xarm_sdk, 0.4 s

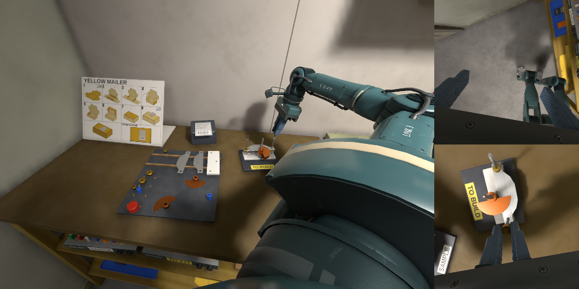R 298 -653 134, 15 15 -98, 71 -70 0, 14. L 402 421 359, 0 0 -100, 0 -100 0, 110. Base. Head -48 37. Camera 87 -65 499, 53 -59 -60, -74 -67 0
right.set_servo_cartesian([298.5, -653.4, 134.1, -179.8, -12.2, 45.2])
right.set_gripper_position(106)
left.set_servo_cartesian([402.4, 420.5, 358.7, -180.0, 0.0, 0.0])
left.set_gripper_position(850)
base.move(0.0, 0.0, 0.0)
head.move(-48.0, 36.9)

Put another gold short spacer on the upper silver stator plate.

right.set_servo_cartesian([298.4, -653.5, 123.7, -179.8, -12.2, 45.2])
right.set_gripper_position(52)
base.move(0.0, 0.1, 0.0)
